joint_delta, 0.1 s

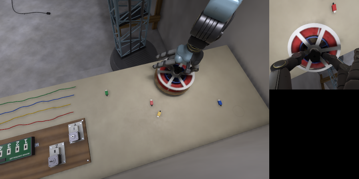R joints -3 58 -17 115 -122 -16 -105, 605 -113 127, 0 -1 -100, -75 -67 0, 58, tips 0 -42 176, 30 124 157, 0 39 178, -30 124 157. Torso joints 817. Base. Camera 774 -499 726, -29 20 -94, 51 86 2

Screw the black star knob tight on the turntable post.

R500500500500501500502498t500502500i500500500m500497500r500500500 B500500500
